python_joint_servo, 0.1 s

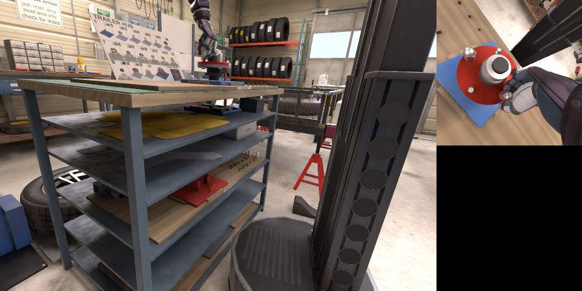R joints 78 25 -117 79 99 -65 -127, 466 -116 985, 37 -2 -93, -93 3 -37, 21, tips 12 22 104, 20 56 105, 5 55 105, -9 33 55, -18 33 50. Torso joints 893. Base. Camera 131 707 891, 28 -91 -30, -95 -31 5
arm.servo_j([1.368, 0.441, -2.048, 1.379, 1.728, -1.138, -2.216])
arm.gripper.move(0.021)
arm.move_thumb(0.012, 0.022, 0.104)
arm.move_index(0.020, 0.056, 0.105)
arm.move_middle(0.005, 0.055, 0.105)
arm.move_ring(-0.009, 0.033, 0.055)
arm.move_little(-0.018, 0.033, 0.050)
torso.move(0.893)
base.move(0.000, 0.000, 0.000)

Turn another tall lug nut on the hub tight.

arm.servo_j([1.381, 0.429, -2.072, 1.381, 1.726, -1.144, -2.292])
arm.gripper.move(0.017)
arm.move_thumb(0.013, 0.025, 0.104)
arm.move_index(0.019, 0.054, 0.105)
arm.move_middle(0.005, 0.051, 0.104)
